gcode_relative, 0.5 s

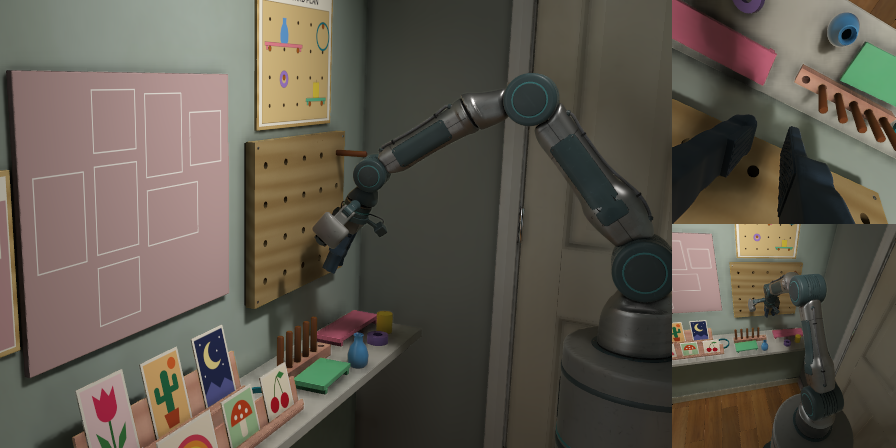R 669 233 223, 39 9 -92, -39 92 -8, 28. Base. Camera -457 1544 665, 63 -75 -19, -76 -65 2

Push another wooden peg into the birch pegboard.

G91 G1 X-3.7 Y51.7 Z-71.1 A-4.5 B17.7 C3.3 S27.6
